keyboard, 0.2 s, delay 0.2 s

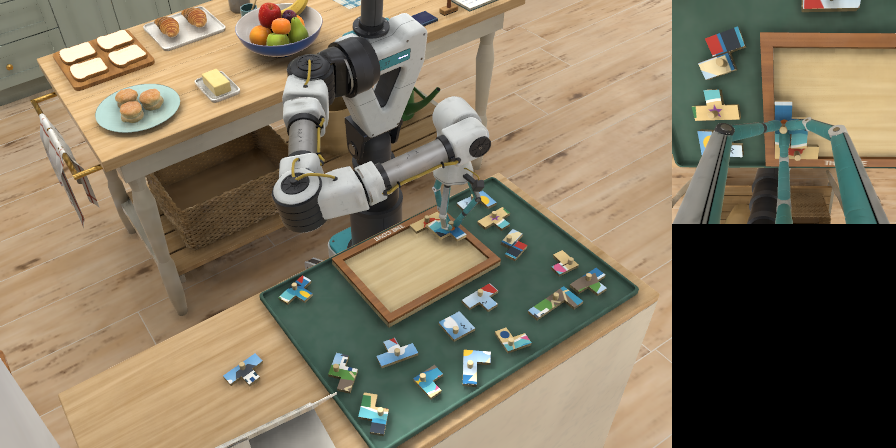R 184 1143 1183, 0 100 0, -100 0 -4, 6, tips 0 -11 199, 8 4 199, -8 4 199. Base. Camera 1193, -5 69 72, 100 7 0

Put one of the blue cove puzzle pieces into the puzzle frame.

> f5 w1 x6
